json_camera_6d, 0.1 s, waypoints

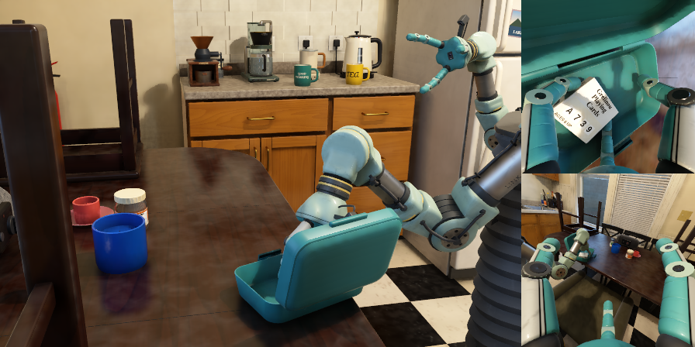R 437 -293 1256, -77 26 -58, -58 10 81, 142, tips 0 -82 147, 71 41 147, -71 41 147. L 73 179 849, -35 93 -10, -59 -30 -75, 89, tips 0 55 147, 43 -28 147, -43 -28 147. Camera 464, 0 -95 -30
{"right": {"position": [0.437, -0.293, 1.256], "rotation": [-0.269, -0.960, -0.077, -0.580, 0.097, 0.809], "gripper": 0.142, "thumb": [0.000, -0.082, 0.147], "index": [0.071, 0.041, 0.147], "middle": [-0.071, 0.041, 0.147]}, "left": {"position": [0.073, 0.179, 0.849], "rotation": [0.730, 0.204, -0.652, -0.588, -0.298, -0.752], "gripper": 0.089, "thumb": [0.000, 0.055, 0.147], "index": [0.043, -0.028, 0.147], "middle": [-0.043, -0.028, 0.147]}}

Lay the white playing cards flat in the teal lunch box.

{"right": {"position": [0.437, -0.293, 1.257], "rotation": [-0.269, -0.960, -0.078, -0.580, 0.096, 0.809], "gripper": 0.142, "thumb": [0.000, -0.082, 0.147], "index": [0.071, 0.041, 0.147], "middle": [-0.071, 0.041, 0.147]}, "left": {"position": [0.073, 0.181, 0.851], "rotation": [0.729, 0.201, -0.655, -0.591, -0.299, -0.749], "gripper": 0.075, "thumb": [0.000, 0.055, 0.147], "index": [0.039, -0.029, 0.147], "middle": [-0.038, -0.030, 0.147]}}
